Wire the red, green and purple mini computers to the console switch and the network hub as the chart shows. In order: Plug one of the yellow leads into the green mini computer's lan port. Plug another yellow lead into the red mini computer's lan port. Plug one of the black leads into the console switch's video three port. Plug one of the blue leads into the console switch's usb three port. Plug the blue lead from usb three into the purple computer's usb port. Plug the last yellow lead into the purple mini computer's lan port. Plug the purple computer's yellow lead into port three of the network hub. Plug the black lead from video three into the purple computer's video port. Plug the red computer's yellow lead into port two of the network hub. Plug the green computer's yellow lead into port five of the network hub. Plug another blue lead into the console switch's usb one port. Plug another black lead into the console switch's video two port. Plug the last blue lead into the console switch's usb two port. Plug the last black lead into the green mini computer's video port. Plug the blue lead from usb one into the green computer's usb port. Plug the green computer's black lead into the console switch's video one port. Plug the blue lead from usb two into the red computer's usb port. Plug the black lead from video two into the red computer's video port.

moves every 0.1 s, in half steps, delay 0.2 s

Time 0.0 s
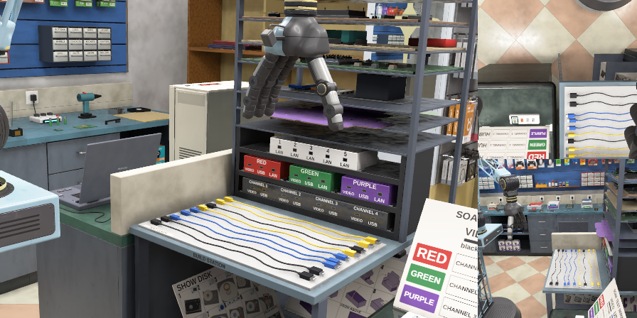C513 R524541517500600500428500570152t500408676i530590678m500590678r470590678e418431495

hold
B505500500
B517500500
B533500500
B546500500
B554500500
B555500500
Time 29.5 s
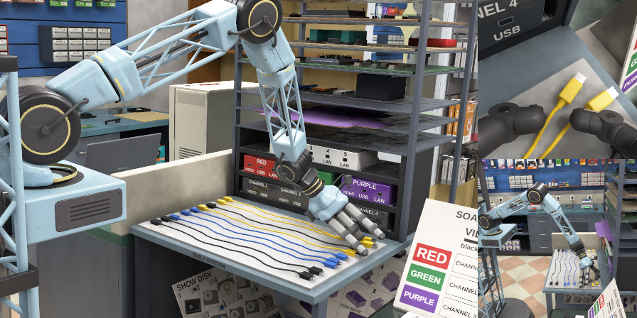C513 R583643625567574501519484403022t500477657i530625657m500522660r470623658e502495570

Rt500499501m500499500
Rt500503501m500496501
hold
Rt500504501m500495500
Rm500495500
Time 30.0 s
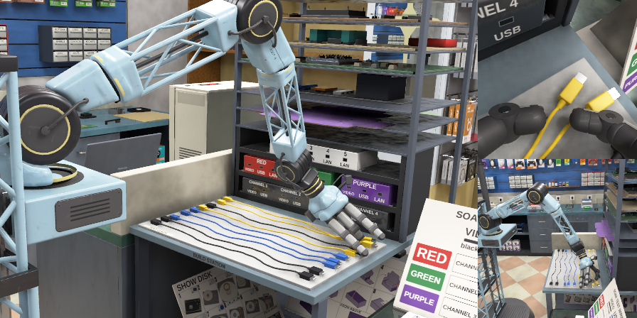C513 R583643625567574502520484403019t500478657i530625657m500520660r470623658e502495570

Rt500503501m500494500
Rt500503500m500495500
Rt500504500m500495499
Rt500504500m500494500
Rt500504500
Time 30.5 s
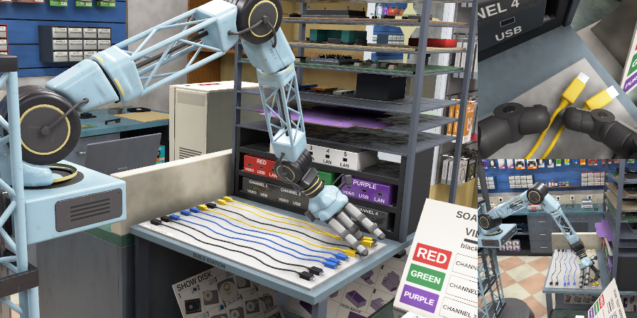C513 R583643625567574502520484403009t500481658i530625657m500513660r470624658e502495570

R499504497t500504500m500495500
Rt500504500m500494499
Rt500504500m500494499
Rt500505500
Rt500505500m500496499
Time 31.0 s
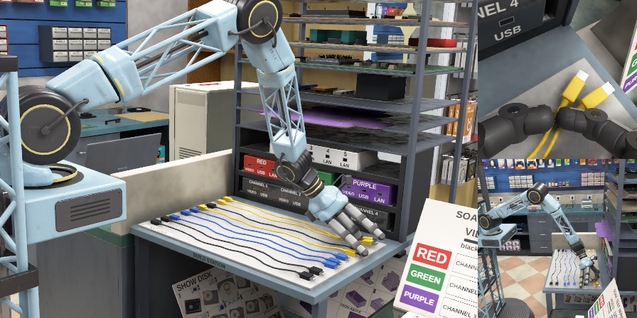C513 R583643625567574501519484403000t500486658i530625657m500507661r470623658e502495570

Rt500505500m500498499
Rt500501499m500497498
Rt500504497i500497502m500491495r500499500
Rt500507495i500493506m500486491r500496504
Rt500509494i500493506m500483489r500492507
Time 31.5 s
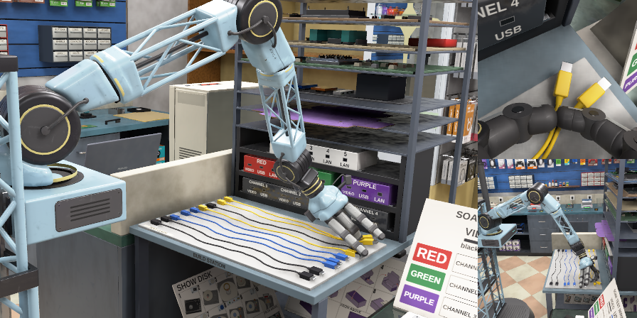C513 R583643625567574501520484403000t500488659i530624657m500507662r470623658e502495570

Ri500492506r500490508
R498498499i500492506r500491507
R496492499i500492506r500491506
R488486498500500500500i500492505
R478484496496502500500i500492505r500493505
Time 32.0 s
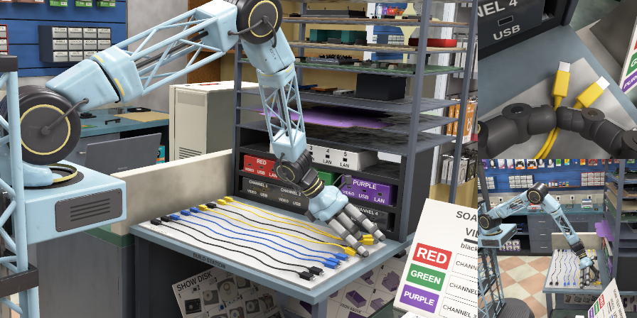C513 R583642625567574501520484403000t500488658i530614666m500506661r470615665e502495570

R462484494484502496500t500507496i500492505m500488493r500492505
R448490491476500495500t500506496i500492505m500489493r500492505
R439496492480500497500t500505497i500492504m500491494r500497502
R441502486488500498500t500506496i500495502m500489493r500498501
R454512487494502498500t500507496m500488492
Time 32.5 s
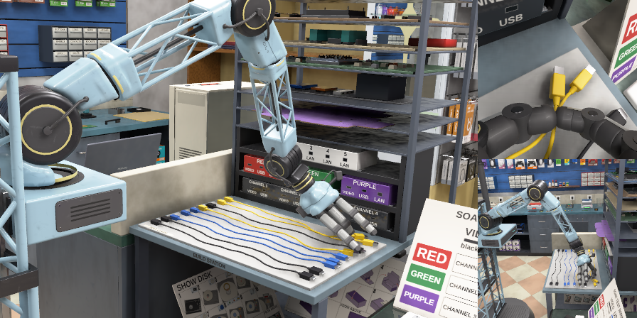C513 R574639623568573493519473406000t500488658i530602673m500506661r470603673e496490575

R469516492i500499501m500487492r500500499
R484512498t500503497i500506497m500494494r500507496
Rt500495499i500516490m500506498r500514491
Rt500489500i500522485m500514499r500519486
Rt500488500i500521485m500516499r500514489
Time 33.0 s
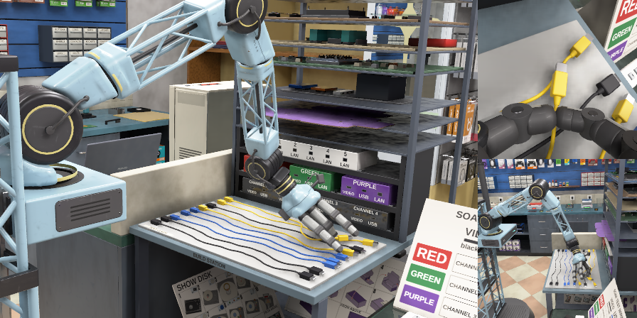C513 R565642621569572490518469407000t500487658i530600674m500506661r470607671e494490578

Rt500490502i500514489m500512501r500510491
Rt500492501m500505500r500508492
Rr500505496
Rt500494501
hold
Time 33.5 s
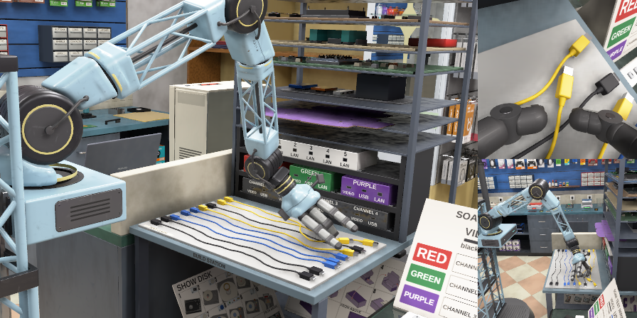C513 R565641621569572490518469406020t500478657i530624657m500521660r470620661e494490578

R499502502
R499496502
R499488502t500496502
R500482504504510500500
R500480506511520500500t500502500
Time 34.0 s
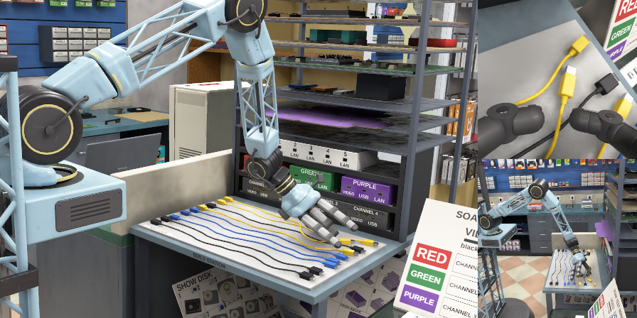C513 R565641621569572490518470406025t500474658i530625657m500521660r470625657e494489577

R499482508513526501500t500503499
R499482508515528501500
R499480508515528501500
R500482506513524501500
R499490504508516501500t500501500
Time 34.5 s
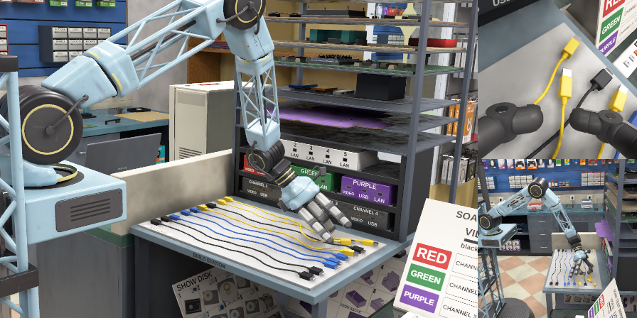C513 R565636622566573484500480402023t500475658i530625657m500521660r470625657e493487576

hold
hold
hold
R505506493500488500500
R509512488500478500500
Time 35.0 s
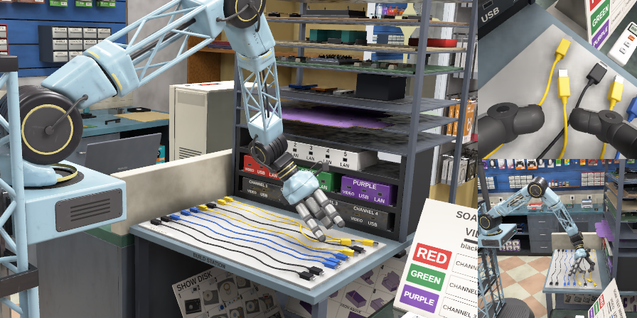C513 R565634623564575482490485402023t500476658i530625657m500521660r470625657e493487576

R511516483500474500500
R510516485500474500500
R510514485500474500500
R512514485500474500500
R510514485502474501500
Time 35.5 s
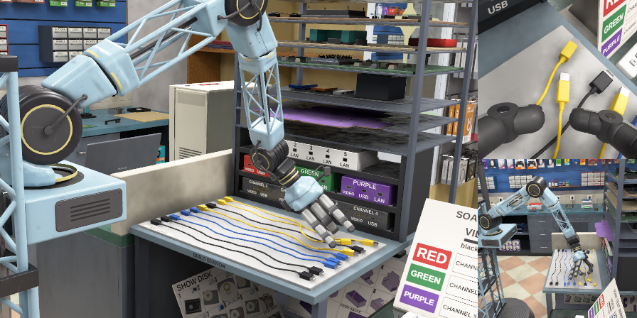C513 R567637620567574494509484402023t500476658i530625656m500521660r470625657e495486572

R511516487502476501500
R512516492502486501500
R512518496500494500500
R510516502
R511512500
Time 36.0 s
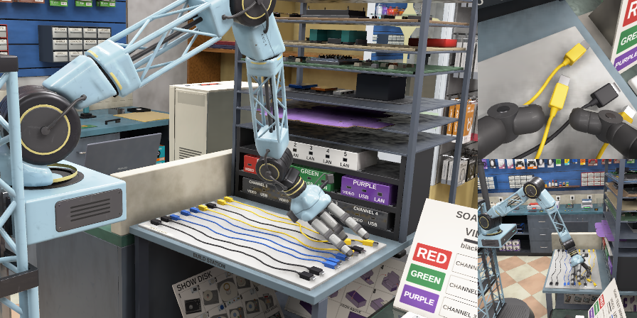C513 R570641618566575506527484405023t500476658i530625656m500521660r470625657e499487567

R513506499
R515506499
R513506499t500502501m500497500
Rt500503501m500495500
Rt500504501
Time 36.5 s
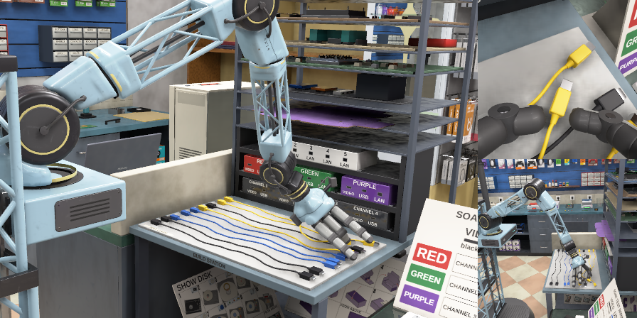C513 R572643618566575508528485405021t500477656i530625656m500521660r470625657e500489566

Rm500495500
Rt500499501m500495500
Rt500498501m500495500
Rm500495500
Rm500495500
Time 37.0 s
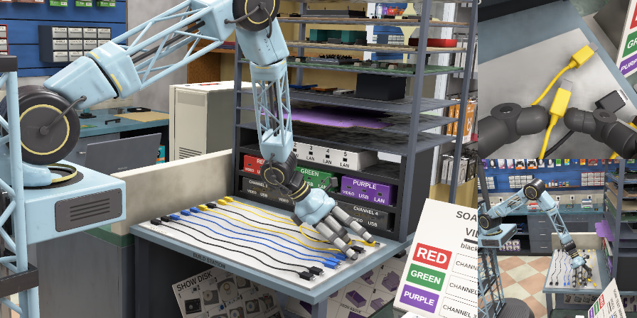C513 R572643618566575508528485405013t500478657i530625656m500515660r470625657e501489566

Rt500502501i500498502m500498499r500498502
Rt500503501i500496504m500498499r500495504
Ri500495505m500498498r500494505
Ri500493506r500495505
Rt500503500i500492506r500493505
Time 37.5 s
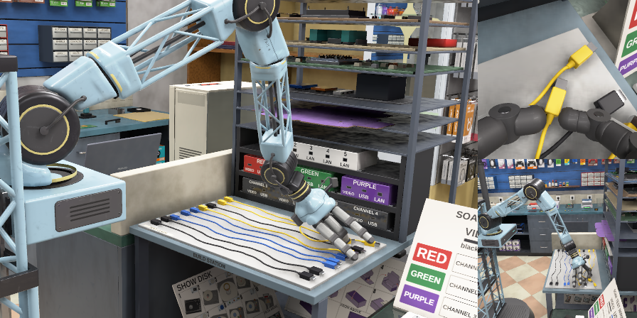C513 R572643618566575508528485405010t500478657i530623659m500511660r470622660e501489566

Ri500495504
Ri500495503r500497502
Ri500495503
Ri500496502
Ri500498501
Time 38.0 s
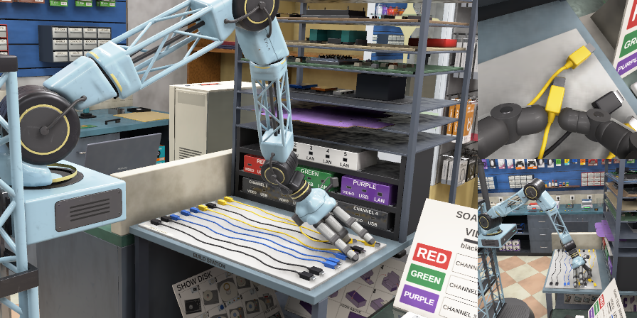C513 R573643618566575506528483405009t500479657i530614666m500511659r470616665e500489567

hold
R504500500t500506498i500501500m500492496
R504486501t500512495i500499501m500483491
R503466503t500517491i500494504m500475484r500498501e492478486
R498446506t500517490i500492505m500475483r500498502
R494430510503498499500t500515492i500492505m500478486r500497502
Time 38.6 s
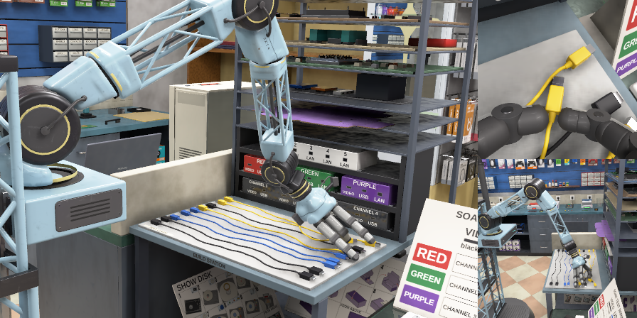C513 R573642618566575506528483405008t500480658i530611667m500511659r470614666e500488567

R490418522503492497500t500512494i500492505m500483490r500497502
R480414531504486495500t500509495i500491504m500487492
R470416540505478493500m500487492r500496502
R457448546505474493500t500509495i500496502r500498501
R443496549502472494500t500510494i500497501m500485491r500498501
